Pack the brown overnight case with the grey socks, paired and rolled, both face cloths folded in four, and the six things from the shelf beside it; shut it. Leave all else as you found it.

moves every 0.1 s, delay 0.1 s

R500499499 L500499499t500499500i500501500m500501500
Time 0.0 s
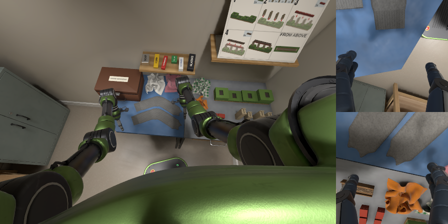C566 R523730362500600500476500597126t500425646i512574647m488574647e538643301 L413730340500600500524500403126t500575645i512426647m488426647e429639280

L500499498501500500500t500497501i500502501m500502501
L500498497503500501500t500493503i500505502m500505502
L500498495506500502500t500497501i500503501m500503501
L500497493509500502500t500489504i500509503m500509503
L500497491511500503500t500499498i500502499m500502499
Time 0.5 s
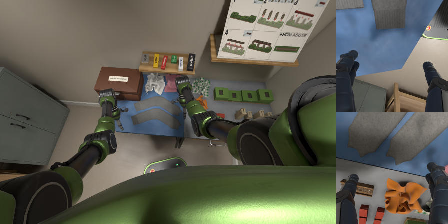C566 R523730362500600500476500597126t500425646i512574647m488574647e538643301 L413729340499600503524503403124t500570647i512429648m488429648e429641277

L499496490513500503500
L499496490514500503500t500503497i500499498m500499498
L499496491514500503500t500499499i500501499m500501499
L499497491514500503500t500496499i500503499m500503499
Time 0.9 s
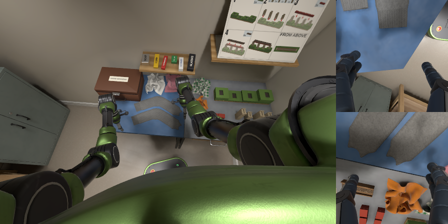C566 R523730362500600500476500597126t500425646i512574647m488574647e538643301 L412728337496598517524518404119t500568646i512432647m488432647e432647264

L499497491514500504500t500496500i500504500m500504500
L499497490514500504500t500496500i500504500m500504500
L499496490514500504500t500495500i500504500m500504500
L499496491514500503500i500504500m500504500
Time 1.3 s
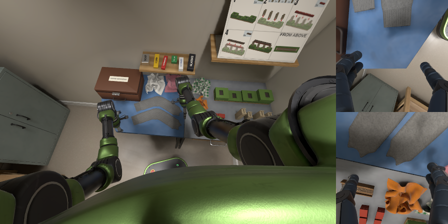C566 R523730363500600500476500597126t500425646i512574647m488574647e538643301 L412727335492594533523534409111t500564646i512436647m488436647e436651251

L499496491514500503500t500496500i500504500m500504500
L500497491514500503500t500496500i500504500m500504500
L500497491514500504500t500495500i500504500m500504500
L499497490514500504500i500504500m500504500
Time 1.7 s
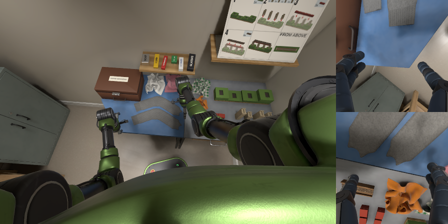C566 R523730363500600500476500597126t500425646i512574647m488574647e538643301 L411726333488587548521549416101t500559646i512441647m488441647e439652239

L499497490514500504500t500495500i500504500m500504500
L499497490514500503500t500495500i500504500m500504500
L499497491514500503500t500495500i500504500m500504500
L499497491514500503500t500495500i500504500m500504500
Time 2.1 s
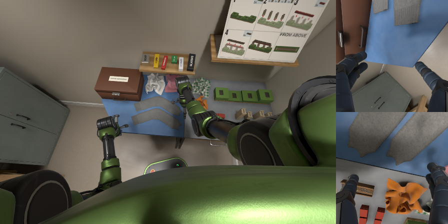C566 R523730363500600500476500597126t500425646i512574647m488574647e538643301 L411725330485578561519563425091t500553646i512446647m488446647e442652229

L499497491514500504500t500495500i500505500m500505500
L499498491514500504500t500495500i500505500m500505500
L499497491514500504500t500496500i500505500m500505500
L499497491514500503500t500495500i500505500m500505500
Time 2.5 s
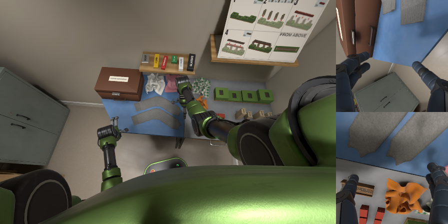C566 R523730363500600500476500597126t500425646i512574647m488574647e538642302 L410724328482566573516575436080t500548646i512451647m488451647e446651219

L500497491514500503500t500496500i500505500m500505500
L499498491514500503500t500495500i500505500m500505500
L499498491514500504500t500496500i500505500m500505500
L499498491513500504500t500495500i500505500m500505500
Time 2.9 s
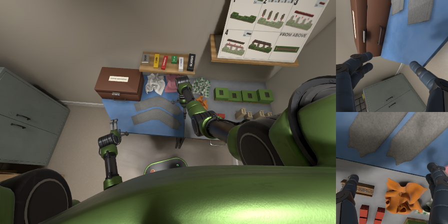C566 R523730363500600500476500597126t500425646i512574647m488574647e538642302 L410723325480552583513585449069t500543646i512456647m488456647e449650212

L499497491514500504500t500496500i500505500m500505500
L499497491513499503500t500495500i500505500m500505500
L499498492513500503500t500496500i500505500m500505500
L499498493511500503500i500505500m500505500
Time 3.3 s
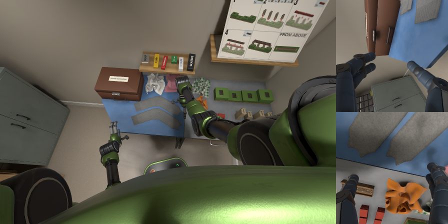C566 R523730363500600500476500597126t500425646i512574647m488574647e538642302 L409722323478538590509593463059t500537646i512462647m488462647e452648208

L499498494509500502500t500495499
L500499496506500501500t500487497i500509498m500509498
Lt500496499i500503499m500503499
Lt500503501i500499500m500499500
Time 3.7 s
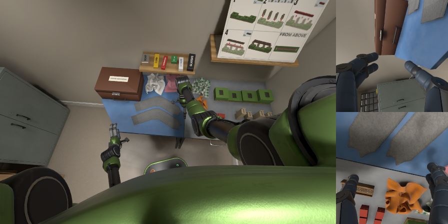C566 R523730363500600500476500597126t500425646i512574647m488574647e538642302 L409721321477527593507596474047t500531645i512467646m488467646e454647206

Li500497501m500497501
hold
hold
hold
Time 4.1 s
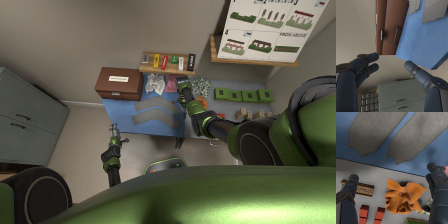C566 R523730363500600500476500597126t500425646i512574647m488574647e538642302 L409721321477526594507597475050t500534646i512467647m488467647e455647206

hold
L500499498
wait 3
L501499499
B502503497
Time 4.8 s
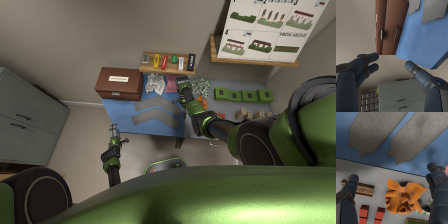C566 R523730363500600500476500597126t500425646i512574647m488574647e538642302 L409721321477526594507597475050t500534646i512467647m488467647e455647206

B508512488
B515524476
L496501501500500500500 B523535465
B529543457
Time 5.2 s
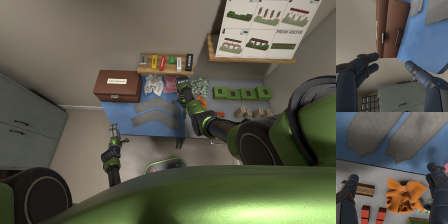C567 R522733361499600500476500597126t500425646i512574647m488574647e536645300 L408723319477526594506597475050t500534646i512467647m488467647e454650203

B533549451
B535551448
B534550449
B531545453
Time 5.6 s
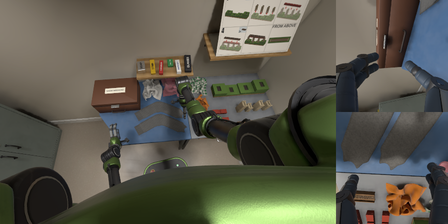C566 R530735360500600500479500598126t500425646i512574647m488574647e546648298 L416727321480526594506597475050t500534646i512467647m488467647e462653203

B526539460
B520530469
B513519479
B506508491
